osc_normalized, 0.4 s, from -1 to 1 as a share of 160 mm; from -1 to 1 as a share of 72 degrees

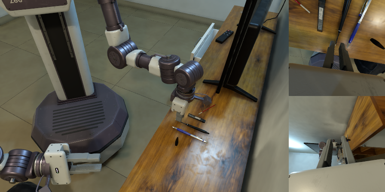R 561 103 128, 24 97 0, 33 -8 -94, 26. L 400 419 22, -1 0 -100, 70 -72 0, 15. Camera 864 140 664, -68 20 -70, 28 96 0

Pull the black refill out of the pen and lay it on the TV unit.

[0.000, 0.000, 0.000, 0.000, 0.000, 0.000, 0.50, 0.018, 0.021, -0.119, 0.001, -0.005, -0.006, 0.75]
